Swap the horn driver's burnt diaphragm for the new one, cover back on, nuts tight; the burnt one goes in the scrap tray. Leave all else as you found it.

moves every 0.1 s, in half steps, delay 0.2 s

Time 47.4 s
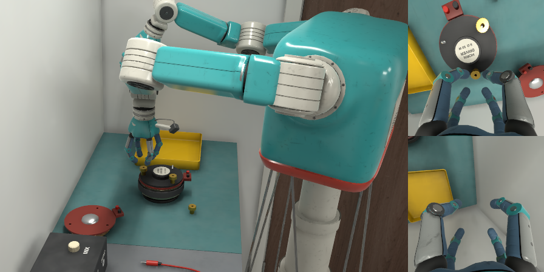C526 R455626620458591508445468577070t500458624i541500623m500542623r458500623e545599629 L468669560500600500550500413036t500525623i525500623m500475623r476500623e475580497

L502526500t500494498i491500497m500509497r509500497
L502524500t500500501i499500500m500500501r500500501
L502518498t500495499i493500498m500507498r506500498
L500508498t500503501i505500502m500495502r495500502
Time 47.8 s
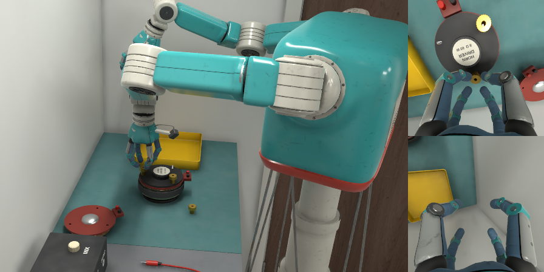C526 R455626620458591508445468577070t500458624i541500623m500542623r458500623e545599629 L468675560500600500550500413027t500521622i519500622m500481621r481500621e476584499

L502504500t500503501r496500502
Li507500502m500494502r494500502
Lt500497501i499500501m500502501r501500501
L500496498i497500501r504500501
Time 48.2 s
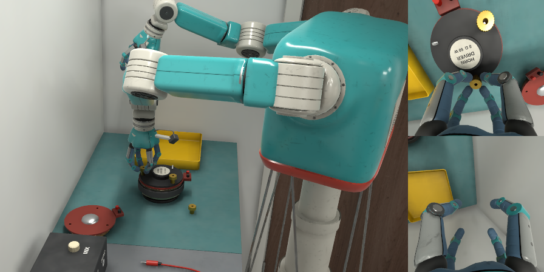C526 R455626620458591508445468577070t500458624i541500623m500542623r458500623e545599629 L468678560500600500550500413026t500520622i519500622m500481622r481500622e477586499

Lt500495500i496500500r504500500
Lt500495500i495500500m500505500r505500500
Lt500495500i494500500m500505500r506500500
Lt500495500m500505500
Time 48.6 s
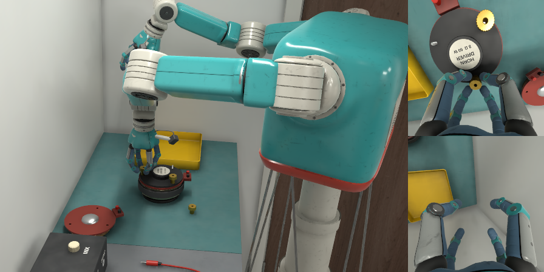C526 R455626620458591508445468577070t500458624i541500623m500542623r458500623e545599629 L468678560500600500550500413023t500518623i519500623m500482623r482500623e477586499

Lt500498499i498500499m500503499r502500499
Lt500493496i491500495m500510495r509500495
Lt500488493i483500490m500517490r516500490
Lt500486492i480500488m500521488r520500488
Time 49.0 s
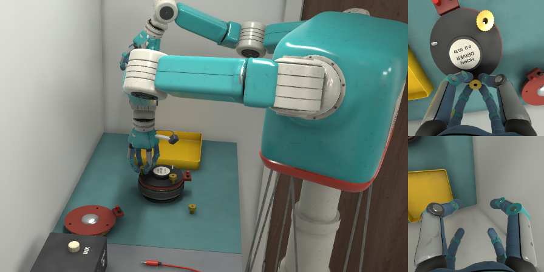C526 R455626620458591508445468577070t500458624i541500623m500542623r458500623e545599629 L468678560500600500550500413019t500515624i516500624m500483624r484500624e477586499

Lr519500489
Lm500519489r518500490
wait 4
L502494500
hold
hold
L502494498500450500500
L502494498500400500500e500490508
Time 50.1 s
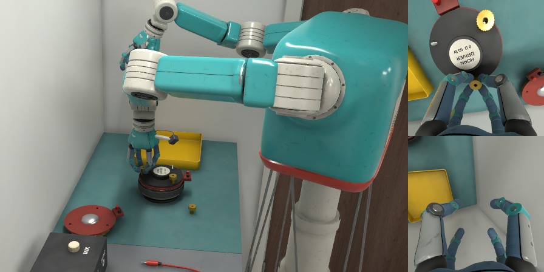C526 R455626620458591508445468577070t500458624i541500623m500542623r458500623e545599629 L468678560500600500550500413016t500514623i515500623m500485623r485500623e477586499

L502494498498384500500
L502494498498384500500
L502494498500382500500
L500494498500382500500e503484507
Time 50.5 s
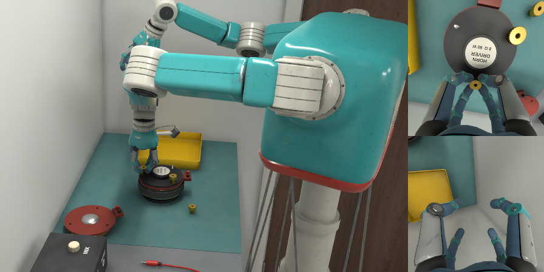C526 R455626620458591508445468577070t500458624i541500623m500542623r458500623e545599629 L468678560500600500590500456016t500514623i515500623m500485623r485500623e477585500

L500494498500382500500
L500494498500382500500
L500494498500384500500
L500494498498382500500
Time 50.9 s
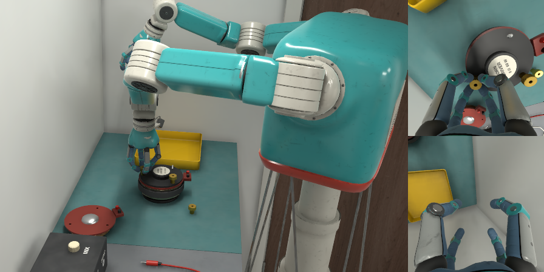C526 R455626620458591508445468577070t500458624i541500623m500542623r458500623e545599629 L468678560500600500590500543016t500514623i515500623m500485623r486500623e478583502

L501494496498382500500
L503496497500382500500
L503496497500384500500
L503494497498384500500e508484518
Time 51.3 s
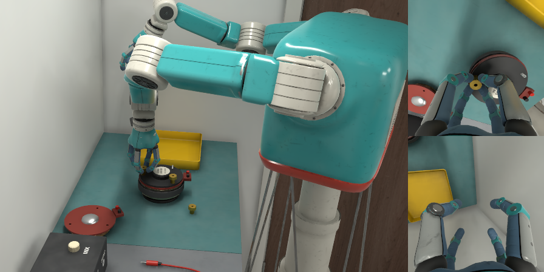C526 R455626621458591508445468577070t500458624i541500623m500542623r458500623e545599629 L468678560500600500523500597016t500514623i515500623m500485623r485500623e479581503

L503496497498382500500
L503496497498382500500
L503496497498382500500
L503496497498384500500
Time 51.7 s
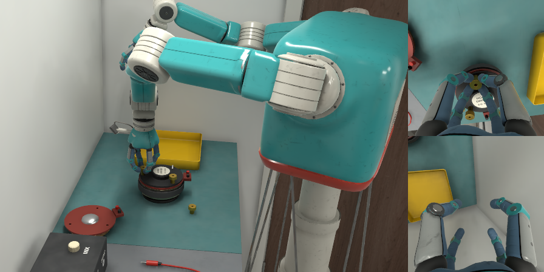C526 R455626621458591508445468577070t500458624i541500623m500542623r458500623e545599629 L468678560500600500439500579016t500514623i515500623m500485623r485500623e480578506

L503496497500382500500i482501490
L503496497500382500500
L503496497498382500500
L503496497498382500500
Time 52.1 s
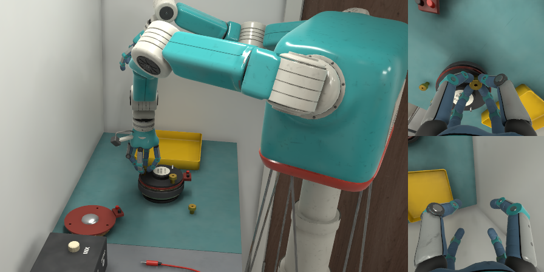C526 R455626621458591508445468577070t500458624i541500623m500542623r458500623e545599629 L467678560500600500400500502016t500514623i515500622m500485623r485500623e482575509

L503496497498382500500e510492512
L503496497500392500500t500490494i486501493m500514492r514501492
L503496497500434500500t500496498i495500498m500505498r505500498
L503496497500486500500t500501500i501500500m500499500r499500500
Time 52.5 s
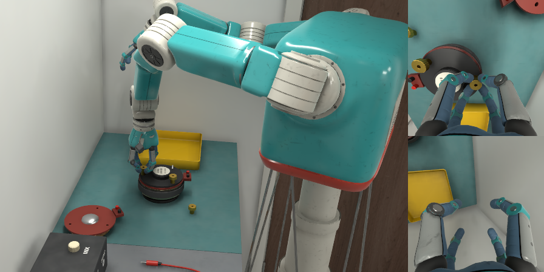C526 R455626620458591508445468577070t500458624i541500623m500542623r458500623e545599629 L467678560500600500437500422016t500514623i515500622m500485623r485500623e484572513

L504494499500548500500t500503500i502500500m500499500r498500500e486510481
L504494499500594500500t500504500i503500500m500498500r497500500
L502494498500614500500t500504500i504500500m500496500r497500500
L502494498500618500500t500505500i504500500m500495499r496500499
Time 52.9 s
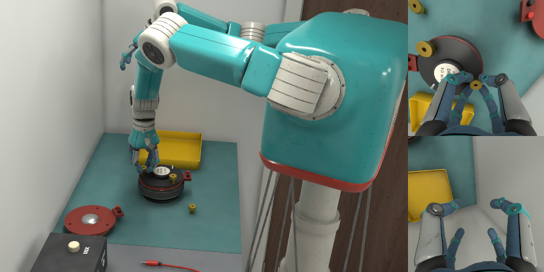C526 R455626621458591508445468577070t500458624i541500623m500542623r458500623e545599629 L468677560500600500447500415020t500516623i516500623m500483623r483500623e484572512

L502494500502616500500i504500500m500497499
L502496500502618500500m500498500r498500500
L500496498500616500500
L500498498500618500500
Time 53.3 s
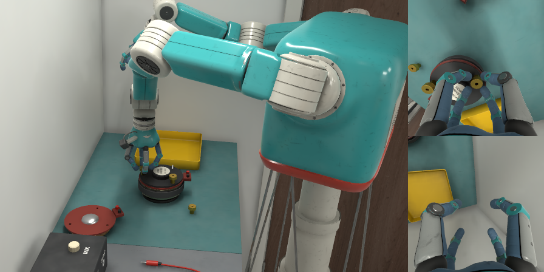C526 R455626620458591508445468577070t500458624i541500623m500542623r458500623e545599629 L468677560500600500401500486029t500521623i520500623m500479623r479500623e481575507

L502496500502618500500
L502496500502616500500
L502496500502618500500
L502498498500618500500
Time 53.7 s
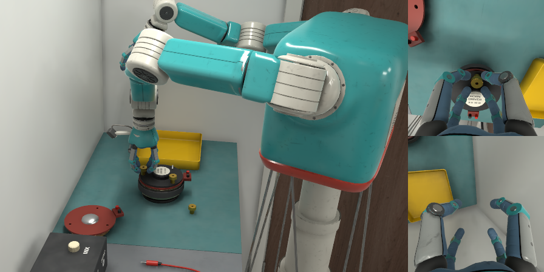C526 R455626620458591508445468577070t500458624i541500623m500542623r458500623e545599629 L468677560500600500427500569031t500522623i522500623m500478623r478500623e479579504

L502498498500616502500
L500498498502616500500
L502496500502618500500
L502496500502618500500e498506498
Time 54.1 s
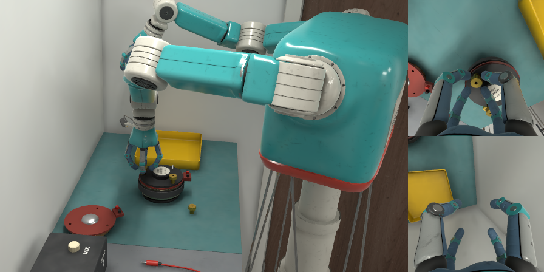C526 R455626620458591508445468577070t500458624i541500623m500542623r458500623e545599629 L468677560500600499508501600031t500522623i522500623m500478623r478500623e478581502

L502498498500618500500
L502498500500618500500
L502498500502618500500
L500496498502616500500
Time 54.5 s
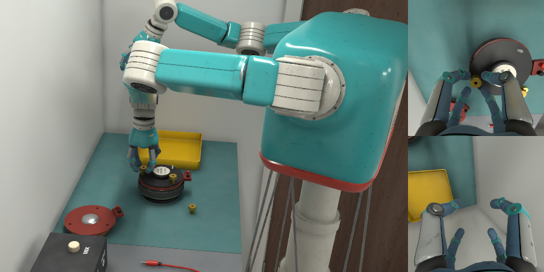C526 R455626620458591508445468577070t500458624i541500623m500542623r458500623e545599629 L468677560500600500576500565031t500522623i522500623m500478623r478500623e477583501

L502498498500618500500
L502500498500618502500
L502500500502618502500
L500500500502608500500t500496500i497500500m500504500r504500500
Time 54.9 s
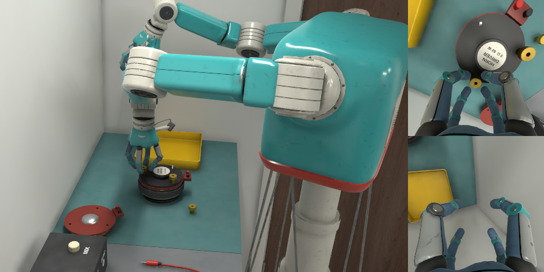C526 R455626620458591508445468577070t500458624i541500623m500542623r458500623e545599629 L468677560500600500596500471031t500522623i522500623m500478623r478500623e477586499

L502500498500568500500i496500500m500505500r505500500
Lt500496500i496500500r505500500
L502496500500504500500t500496500i496500500m500505500r505500500
Lt500496500i496500500m500505500r505500500
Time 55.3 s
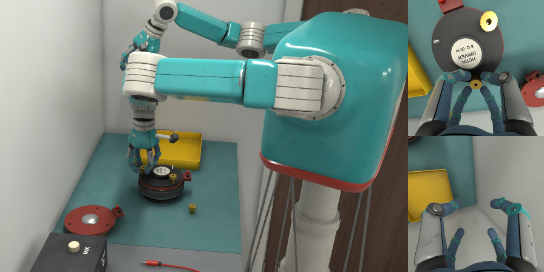C526 R455626620458591508445468577070t500458624i541500623m500542623r458500623e545599629 L468678560500600500551500414026t500519623i520500623m500480623r480500623e477587498

Lt500496500i496500500m500505500r505500500
Lt500501500i495500500m500501499r501500499
L502498498500490500500t500497498i495500498m500506497r506500497
L502498498500450500500t500492496i489500494m500513493r513500493e501492504
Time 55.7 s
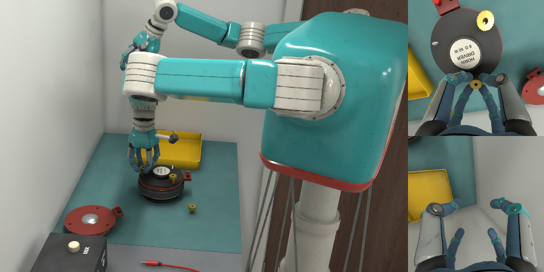C526 R455626620458591508445468577070t500458624i541500623m500542623r458500623e545599629 L468677560500600500550500413019t500516624i516500623m500484624r484500624e477587498

L502498498500406500500t500489495i486500492m500516492r517500491
L502496498498386500500t500492497i489500494m500512494r513500494
L502496498498384500500t500493497i490500495
L502496498500382500500r512500495
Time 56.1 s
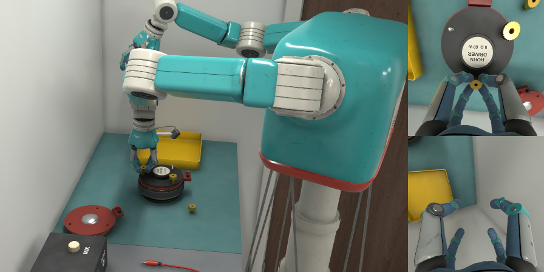C526 R455626620458591508445468577070t500458624i541500623m500542623r458500623e545599629 L468678560500600500585500447017t500515623i515500623m500485623r485500623e477586499

L502496498500382500500m500511495
L502496498500382500500e502488509
L502496498500382500500
L502496498500382500500
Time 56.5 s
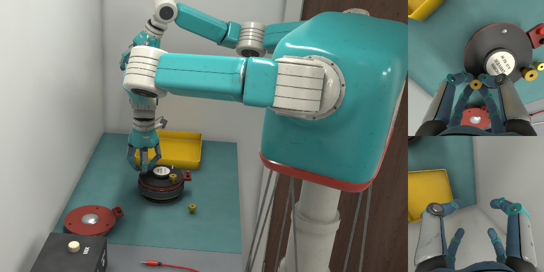C526 R455626620458591508445468577070t500458624i541500623m500542623r458500623e545599629 L468677560500600500595500532017t500515623i515500623m500485623r485500623e477585500

L502498498500382500500i490500495r511500495
L502498498500382500500r511500494
L502496498498382500500
L502496498498382500500e506486511
